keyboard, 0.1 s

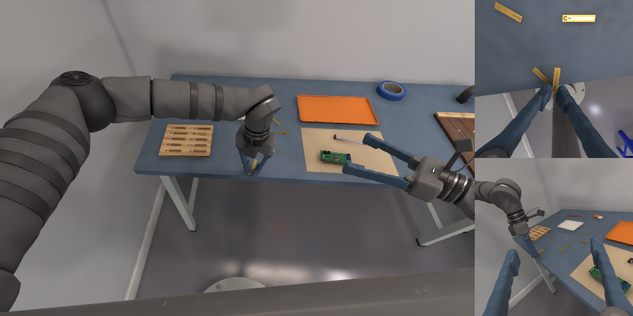R 300 430 326, -75 18 63, 65 14 74, 124. L 46 580 373, -2 100 -4, 92 0 -38, 8. Camera 617, 0 81 59, 100 0 0

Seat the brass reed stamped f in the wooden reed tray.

L> a21 r2 w8 k1 e5 x1
